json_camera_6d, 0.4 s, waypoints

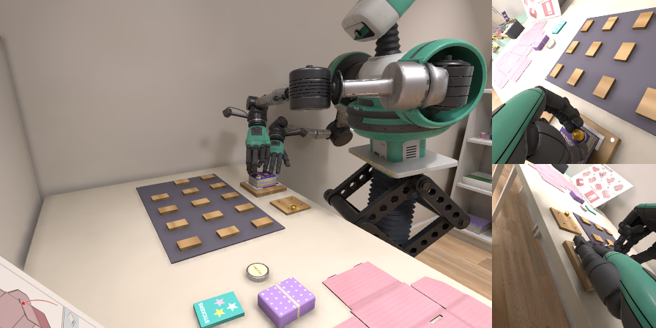R 111 44 1042, -6 100 3, -19 2 -98, 29, tips 55 104 74, 26 142 100, 4 154 102, -17 145 98, -40 124 84. L 20 14 930, 0 96 29, 2 -29 96, 20, tips 15 -29 125, 24 -64 126, 7 -64 125, -10 -40 66, -21 -39 59. Base. Camera 362, -1 -95 -31
{"right": {"position": [0.111, 0.044, 1.042], "rotation": [0.979, 0.061, -0.193, -0.194, 0.015, -0.981], "gripper": 0.029, "thumb": [0.055, 0.104, 0.074], "index": [0.026, 0.142, 0.100], "middle": [0.004, 0.154, 0.102], "ring": [-0.017, 0.145, 0.098], "little": [-0.040, 0.124, 0.084]}, "left": {"position": [0.020, 0.014, 0.930], "rotation": [-1.000, -0.010, 0.023, 0.025, -0.288, 0.957], "gripper": 0.020, "thumb": [0.015, -0.029, 0.125], "index": [0.024, -0.064, 0.126], "middle": [0.007, -0.064, 0.125], "ring": [-0.010, -0.040, 0.066], "little": [-0.021, -0.039, 0.059]}, "base": [0.000, 0.000, 0.000]}

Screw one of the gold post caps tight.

{"right": {"position": [0.112, 0.050, 1.046], "rotation": [0.980, 0.051, -0.192, -0.195, 0.063, -0.979], "gripper": 0.014, "thumb": [0.055, 0.104, 0.075], "index": [0.027, 0.143, 0.097], "middle": [0.005, 0.135, 0.118], "ring": [-0.017, 0.144, 0.097], "little": [-0.040, 0.124, 0.084]}, "left": {"position": [0.019, 0.015, 0.930], "rotation": [-1.000, -0.010, 0.022, 0.024, -0.285, 0.958], "gripper": 0.011, "thumb": [0.015, -0.035, 0.125], "index": [0.024, -0.059, 0.126], "middle": [0.007, -0.060, 0.125], "ring": [-0.010, -0.040, 0.066], "little": [-0.021, -0.039, 0.059]}, "base": [0.000, 0.000, 0.000]}
